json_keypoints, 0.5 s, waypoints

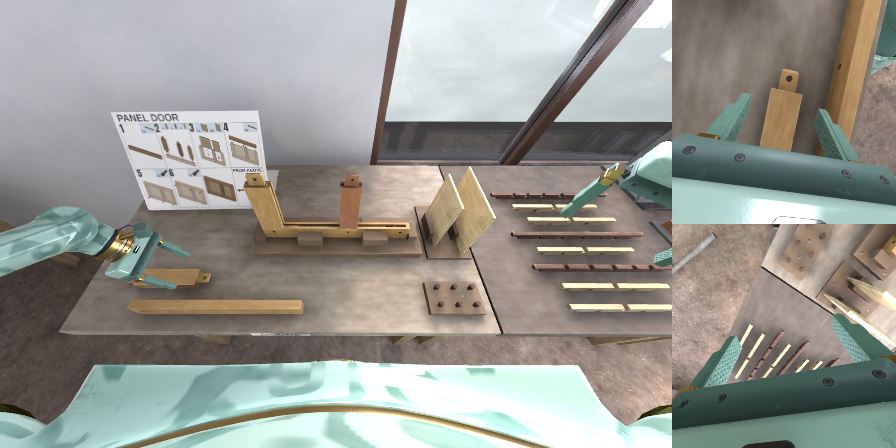R 307 -420 328, 0 0 -100, 71 71 0, 110. L 360 412 67, 0 -46 -89, -100 0 0, 77. Base. Head 0 55. Camera 122 0 612, 57 0 -82, 0 -100 0
{"right": {"points": [306.4, -419.2, 447.6, 260.9, -465.6, 327.6, 352.9, -373.8, 327.7]}, "left": {"points": [359.9, 467.5, 173.3, 311.8, 412.3, 66.7, 408.5, 412.1, 67.0]}, "base": [0.0, 0.0, 0.000], "head": [0.001, 0.961]}

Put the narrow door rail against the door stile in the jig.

{"right": {"points": [306.6, -419.3, 447.5, 261.1, -465.7, 327.5, 353.1, -373.8, 327.6]}, "left": {"points": [358.2, 465.1, 127.8, 309.1, 410.8, 21.2, 405.7, 410.7, 20.6]}}
